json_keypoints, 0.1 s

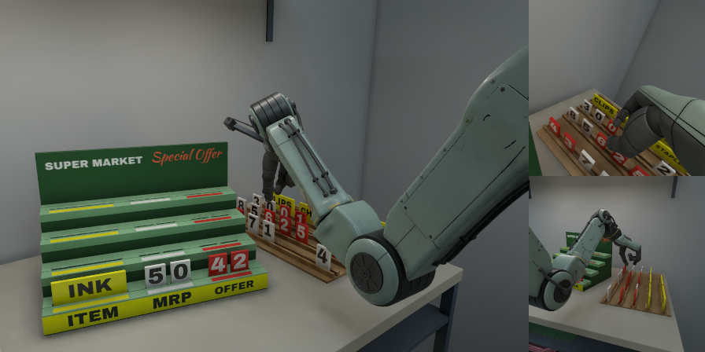R 713 49 112, 28 6 -96, 57 -81 12, 10, tips 19 35 149, 21 77 150, 8 53 90, -13 48 80. Base. Camera -169 424 416, 90 -35 -27, -36 -93 3
{"arm": {"points": [679.0, 41.9, 226.7, 703.9, 61.7, 110.0, 721.3, 37.1, 113.5], "thumb": [19.2, 35.4, 148.8], "index": [20.9, 76.8, 149.9], "middle": [8.0, 52.7, 89.7], "ring": [-13.3, 48.3, 79.6]}, "base": [0.0, 0.0, 0.000]}

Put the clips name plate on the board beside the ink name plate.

{"arm": {"points": [720.9, 25.5, 223.4, 745.0, 40.3, 105.9, 758.5, 13.9, 109.1], "thumb": [19.1, 35.5, 148.8], "index": [20.1, 77.2, 150.0], "middle": [7.9, 52.8, 89.9], "ring": [-13.3, 48.3, 79.7]}, "base": [-0.1, 0.0, 0.000]}
